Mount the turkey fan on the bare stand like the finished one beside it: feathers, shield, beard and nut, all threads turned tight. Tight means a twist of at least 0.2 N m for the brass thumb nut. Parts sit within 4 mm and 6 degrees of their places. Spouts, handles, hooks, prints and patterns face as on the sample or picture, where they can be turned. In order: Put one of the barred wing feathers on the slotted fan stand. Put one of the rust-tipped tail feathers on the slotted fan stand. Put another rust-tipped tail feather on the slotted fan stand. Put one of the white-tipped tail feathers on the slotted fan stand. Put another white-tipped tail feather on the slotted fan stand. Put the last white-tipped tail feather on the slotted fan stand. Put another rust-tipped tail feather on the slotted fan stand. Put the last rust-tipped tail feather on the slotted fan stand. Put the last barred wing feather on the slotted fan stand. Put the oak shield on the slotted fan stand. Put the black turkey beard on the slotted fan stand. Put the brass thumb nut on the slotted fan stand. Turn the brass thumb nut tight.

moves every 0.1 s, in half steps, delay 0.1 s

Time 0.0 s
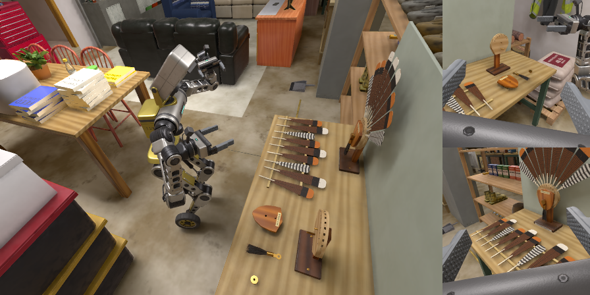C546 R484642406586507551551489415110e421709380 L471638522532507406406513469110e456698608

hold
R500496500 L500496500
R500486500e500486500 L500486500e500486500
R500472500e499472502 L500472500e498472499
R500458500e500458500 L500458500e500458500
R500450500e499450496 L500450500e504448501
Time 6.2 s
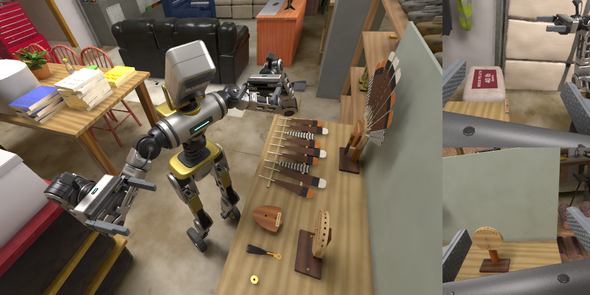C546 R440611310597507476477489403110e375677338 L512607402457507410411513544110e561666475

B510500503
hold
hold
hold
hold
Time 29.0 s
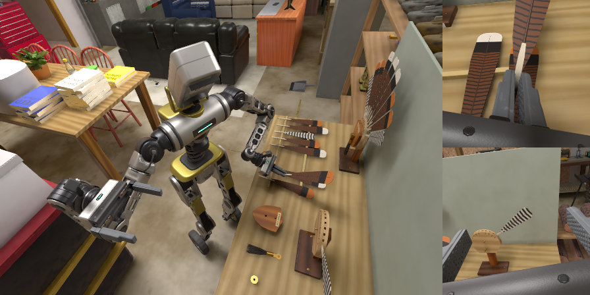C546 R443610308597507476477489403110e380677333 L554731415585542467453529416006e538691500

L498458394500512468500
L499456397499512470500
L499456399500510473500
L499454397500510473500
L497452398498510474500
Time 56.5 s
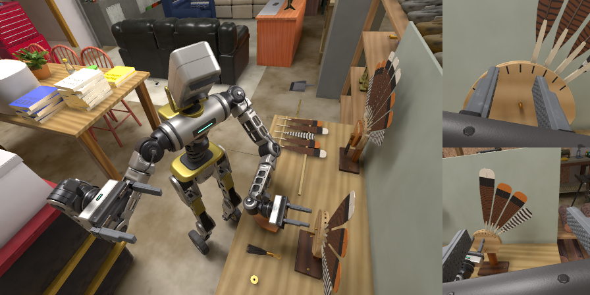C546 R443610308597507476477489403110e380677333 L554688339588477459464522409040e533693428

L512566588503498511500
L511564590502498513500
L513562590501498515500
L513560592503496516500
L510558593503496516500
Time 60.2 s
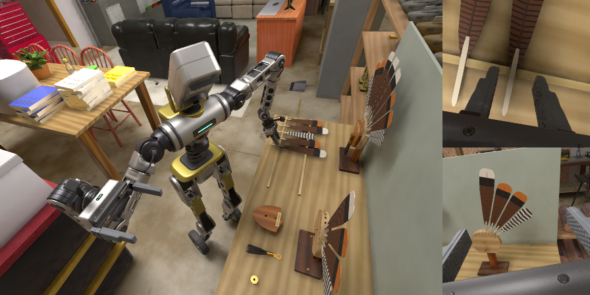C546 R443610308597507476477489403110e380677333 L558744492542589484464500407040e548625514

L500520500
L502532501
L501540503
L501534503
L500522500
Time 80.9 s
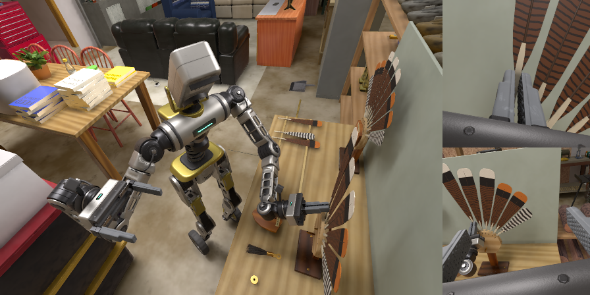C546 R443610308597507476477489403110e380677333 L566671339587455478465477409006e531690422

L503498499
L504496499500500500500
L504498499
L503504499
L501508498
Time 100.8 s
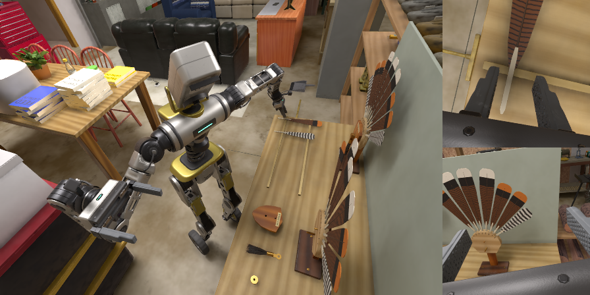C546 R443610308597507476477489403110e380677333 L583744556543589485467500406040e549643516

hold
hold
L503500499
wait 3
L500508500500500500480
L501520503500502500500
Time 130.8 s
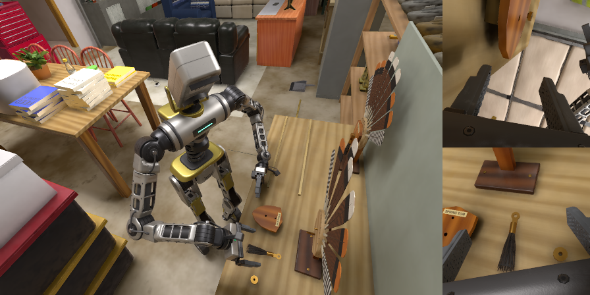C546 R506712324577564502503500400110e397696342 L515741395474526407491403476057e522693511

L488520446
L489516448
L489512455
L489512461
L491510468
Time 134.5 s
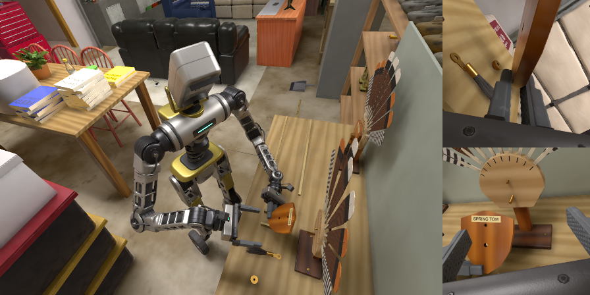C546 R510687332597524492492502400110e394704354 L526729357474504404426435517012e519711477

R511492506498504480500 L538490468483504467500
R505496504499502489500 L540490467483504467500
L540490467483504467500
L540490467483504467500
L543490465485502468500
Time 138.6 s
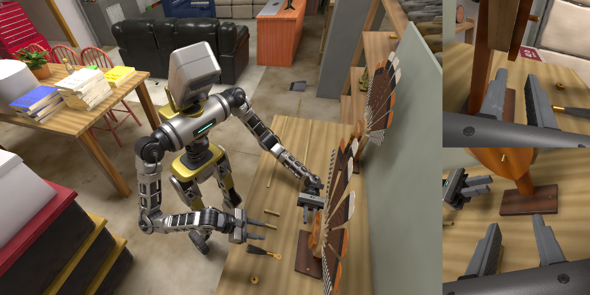C546 R513705334584555500492513401036e403704350 L563725351469501405405499531022e534704455

R507556498504500535500 L481492572525484495500
R509562497503500537500 L481496578525484493500
R511564497501502536500 L483498579525484493500
R514566496499504537500 L488500572523484495500
R514570494497506537500 L491502554518488495500e513458565
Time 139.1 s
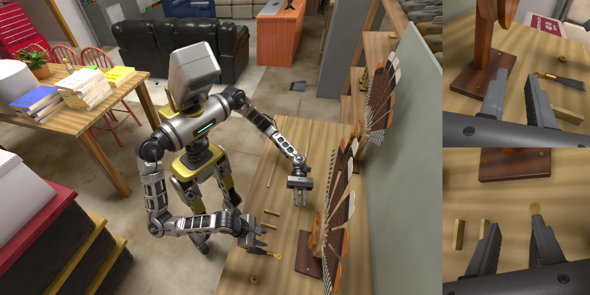C546 R516721334562579502487513402036e415701346 L558724372484525405401499516022e535700488

R517572493497508537500 L496502532511494497500e507472536
R521572494495510536500 L498500514
R521566494494510532500
R516552495495510523500e550484501
R510534495495508515500e533484496
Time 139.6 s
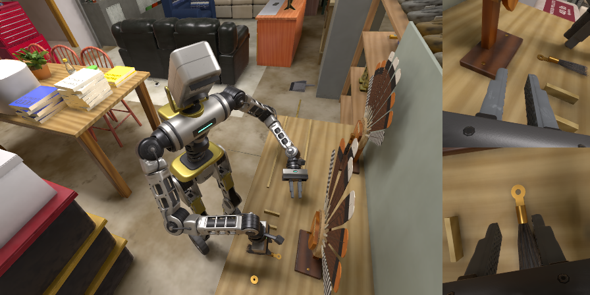C546 R521740332531595496476504403036e433698346 L557725380491534407400500510022e537693498

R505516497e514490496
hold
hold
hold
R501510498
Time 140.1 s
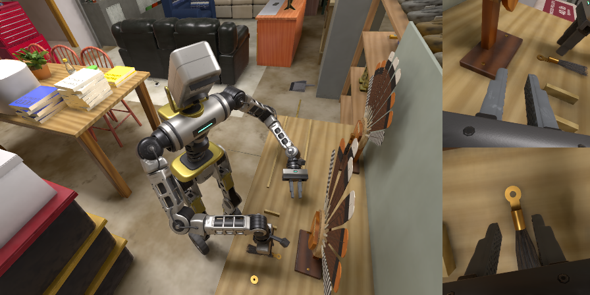C546 R522745331525597493473500404036e437696346 L557725380491534406401500510022e537693498

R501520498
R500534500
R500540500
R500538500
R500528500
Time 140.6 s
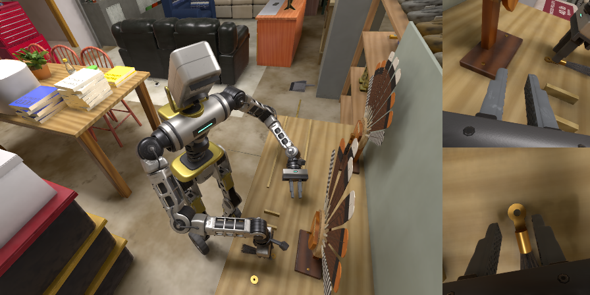C546 R522752331525597493473500404036e438697347 L557725380491534406401500510022e537693498

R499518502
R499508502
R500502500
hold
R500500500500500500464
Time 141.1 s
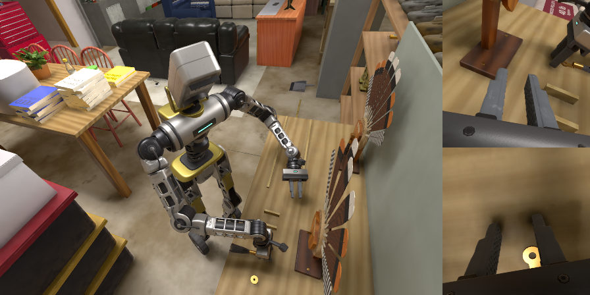C546 R522756331525597493473500404036e438698348 L557725380490534406401500510022e537693498

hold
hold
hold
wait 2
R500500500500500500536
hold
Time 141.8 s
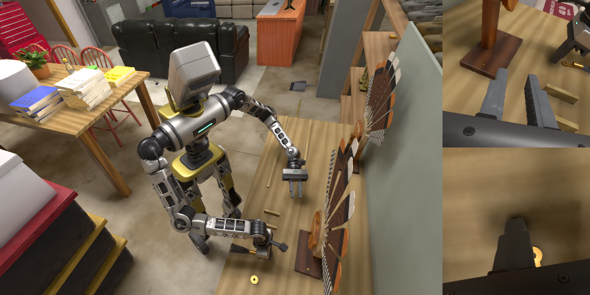C546 R522756331525597493473500404000e438698348 L557725380490534406401500510022e537693498

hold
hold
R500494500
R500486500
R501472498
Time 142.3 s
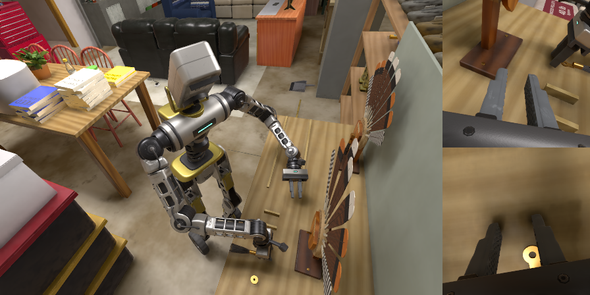C546 R522755331525597493473500404036e438698348 L557725380490534406401500510022e537693498

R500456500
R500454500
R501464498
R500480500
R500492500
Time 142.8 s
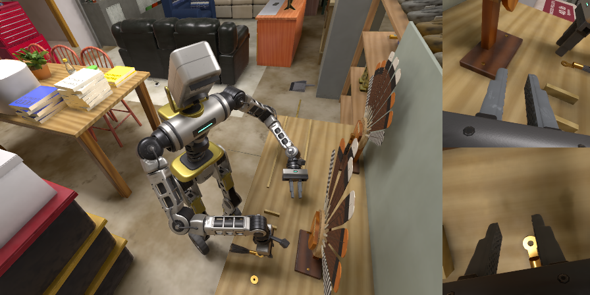C546 R522745331525597493473500404036e437696345 L557725380490534406401500510022e537693498

hold
hold
hold
R484500503500498500500
R463500505
R437502507500498500500e438520497
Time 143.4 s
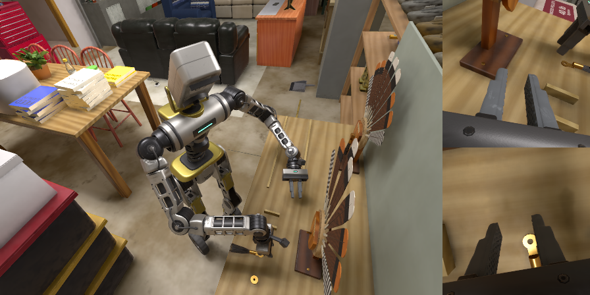C546 R521744331525597493473500404036e436696345 L557725380490534406401500510022e537693498

R422502509500496500500e422520496
R431502505500496500500e432512495
R453500504
R478500503
hold
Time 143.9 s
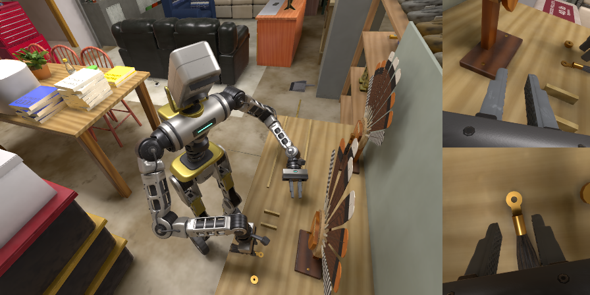C546 R504745333525597493476500403036e419700344 L557725380490534406401500510022e537693498

hold
R500510500
R498522499
R498534499
R500540500
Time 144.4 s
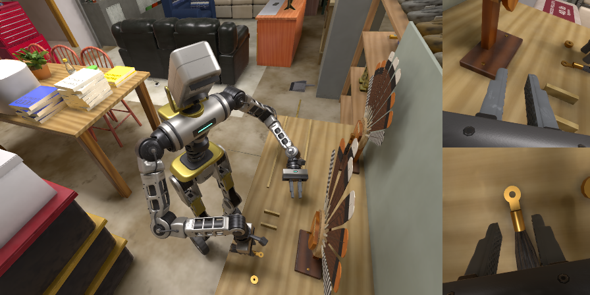C546 R503747333525597494475500403036e418700344 L557725380490534406401500510022e537693498

R499538502
R499530502
R500518500
R500508500
R502502501
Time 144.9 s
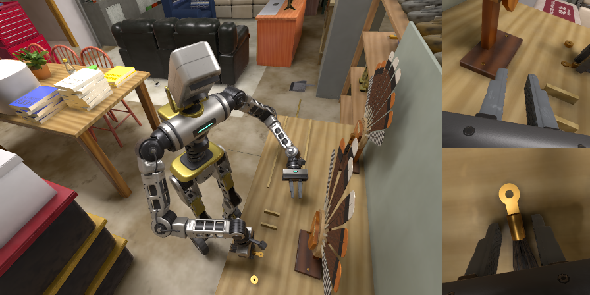C546 R503756334525597494475500403036e418702346 L557725380490534406401500510022e537693498

hold
hold
R500500500500500500464
hold
hold
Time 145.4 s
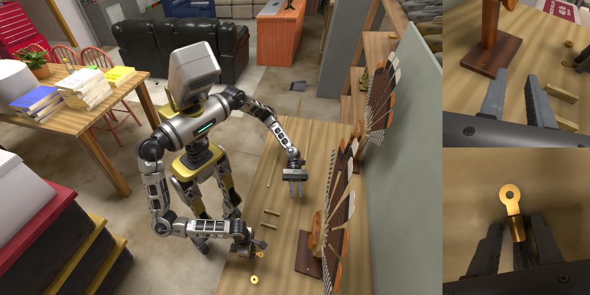C546 R503756334525597494476500403019e418702346 L557725380490534406401500510022e537693498

hold
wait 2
R498486499
R500472500
R503462499499498496500
R504458499497494491500
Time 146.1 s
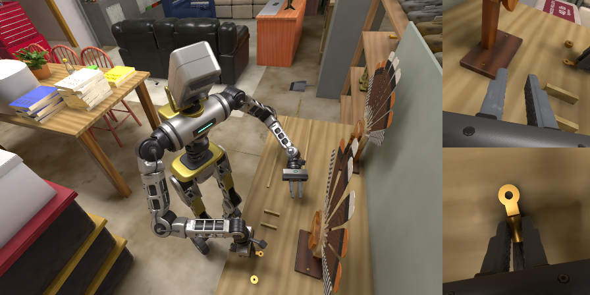C546 R503753334525597493476500403015e418701345 L557725380490534406401500510022e537693498

R509466499493492481500
R515476500492490472500
R516482501491486468500
R517484499492486466500
R517484499493486464500
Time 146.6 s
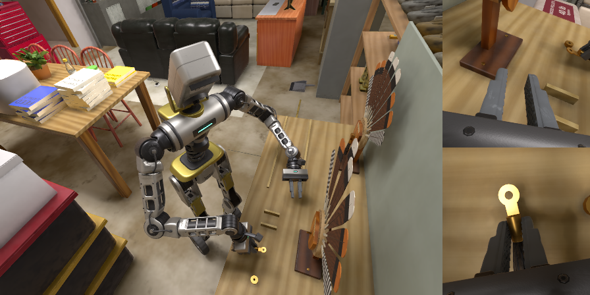C546 R506745334544589491484498401015e410701345 L557725380490534406401500510022e537693498

R518484502493486464500
R520482502494488465500
R520482502494488465500
R520480504494488465500
R520480504495490463500
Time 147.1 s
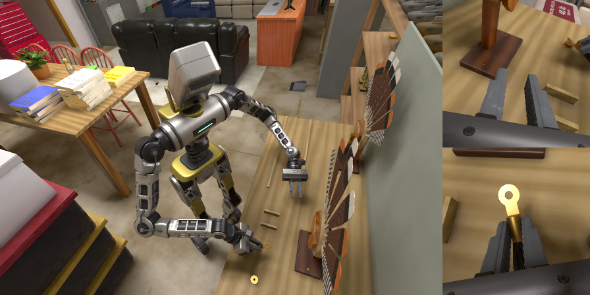C546 R512740334572569493495494400015e400701347 L557725380490534406401500510022e537693498

R523480505497490463500
R525480506499490464500
R525478506499492462500
R527476508499492462500
R529476507499494462500
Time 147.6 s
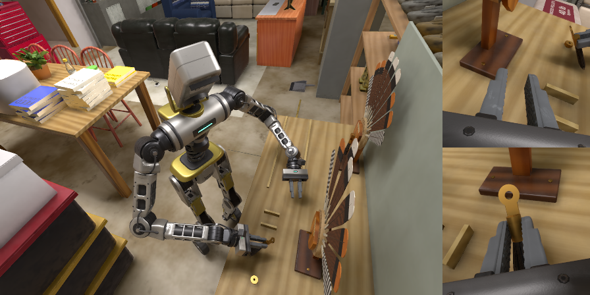C546 R518734335592540498502492400015e397699345 L557725380490534406401500510022e537693498

R532476504501498463500
R534476505501500463500
R539474510504502461500
R542474513506506462500
R548474513505512464500
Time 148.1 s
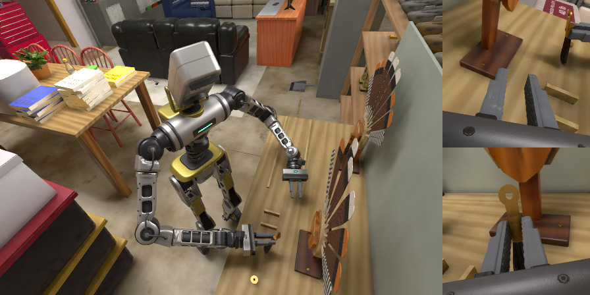C546 R527728337600505500501492400015e408692336 L557725380491534406401500510022e537693498

R555476513504518468500
R559478512504526474500
R560482511504532480500
R556486509504534487500
R544492508502528492500
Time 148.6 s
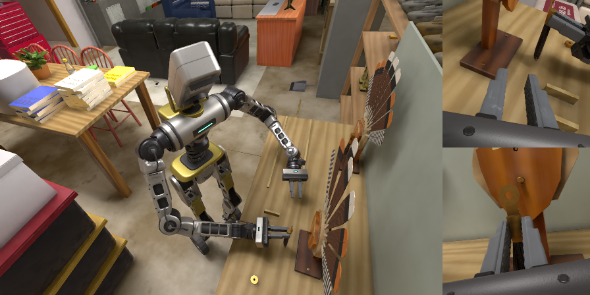C546 R542722340595477481480498402015e425703350 L557725380491534406401500510022e537693498

R530496505501520496500
R514498502500512500500
R504500501502504501500
hold
hold
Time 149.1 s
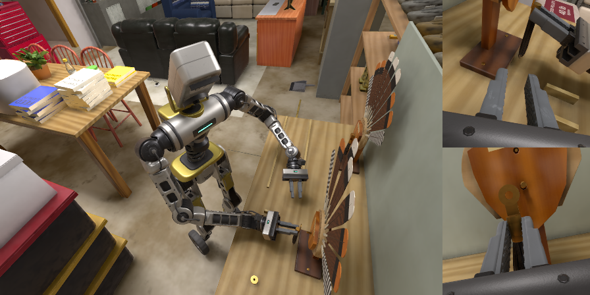C546 R549721341590474465464500407015e433707361 L557725380491534406401500510022e537693498

R502496494
R504494489
R504492480
R505490477
R509492480
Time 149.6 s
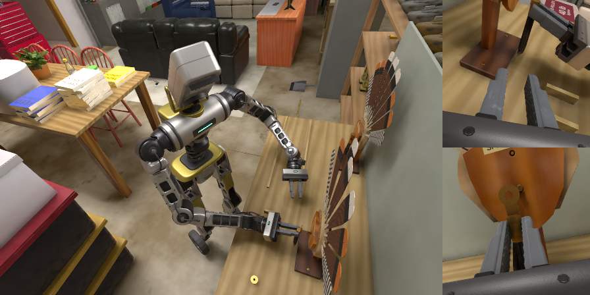C546 R550720339590474465464500407015e434706359 L557725380490534406401500510022e537693498

R511496487
R511500493
R512500495
R512500495
R514500496
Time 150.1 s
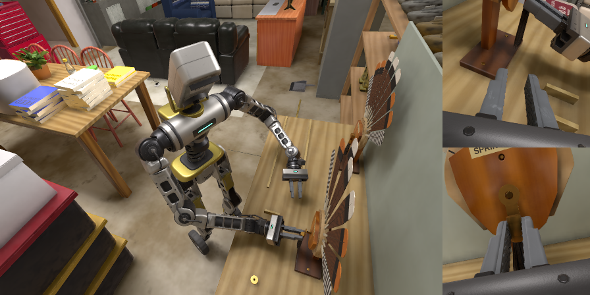C546 R553718335590474465464500407015e437704358 L557725380490534406401500510022e537693498

R514500494
R514498494
R512500495
R509500497
R504500499
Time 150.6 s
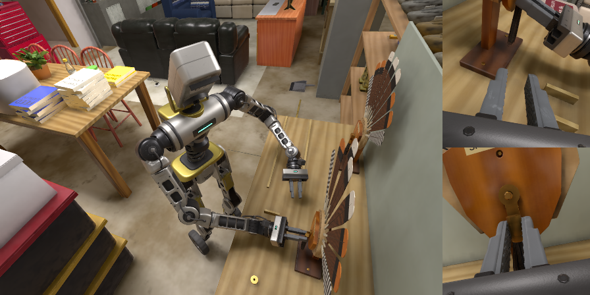C546 R556718334590474465464500407015e441702358 L557725380491534406401500510022e537693498

hold
hold
R500500500500500500514
hold
hold
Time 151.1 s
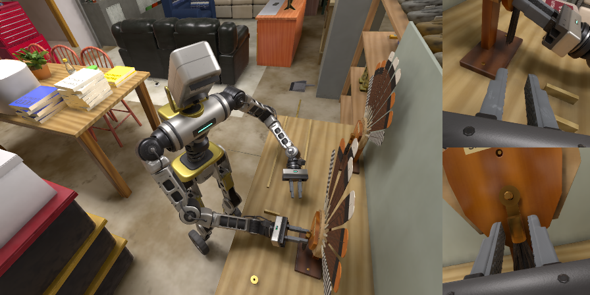C546 R557718334590474465464500407029e442702358 L557725380490534406401500510022e537693498

hold
R493500502
R483500507
R467502506502502501500
R451502501504504501500
R442506490511508506522
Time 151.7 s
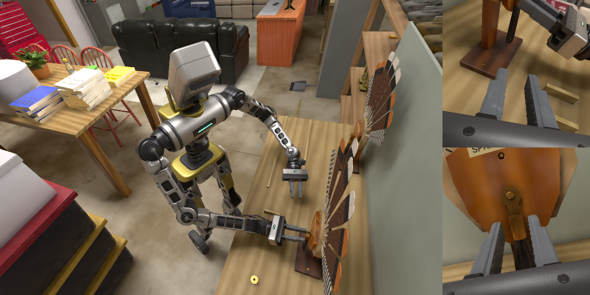C546 R553718335590475464463501407029e437704358 L557725380490534406401500510022e537693498

R441508475518512510500e427528517
R443512463525514514500e434528529
R446514458528512517500e443526541
R453514462526510519500e458522547
R464514470522508517500e471514537
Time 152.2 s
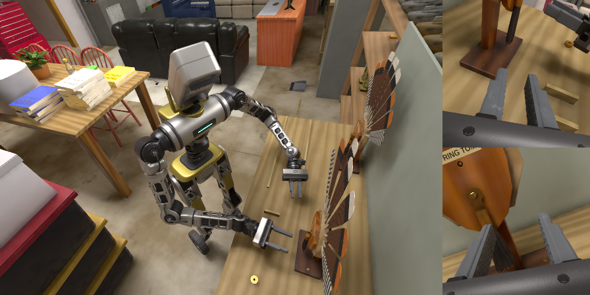C546 R537721328588492452453513413051e419711364 L557725380490534406401500510022e537693498

R470510476519506514500e474500496
R470512476519504519500e468480442
R467518473524504524500e467464412
R466522475525502527500e472456411
R467524477526502529500
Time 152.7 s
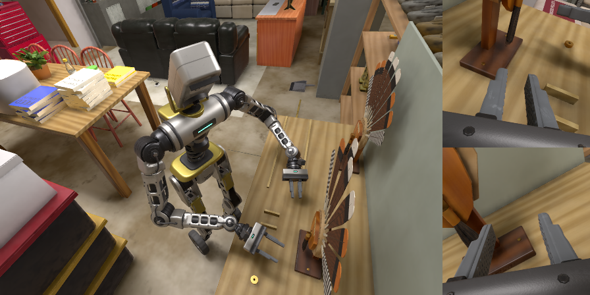C546 R528724320584518449446522419051e410709358 L557725380490534406401500510022e537693498

R469522478526502529500
R471522480524500529500
R472522483524498529500
R475520486524498531500
R477518486522498530500
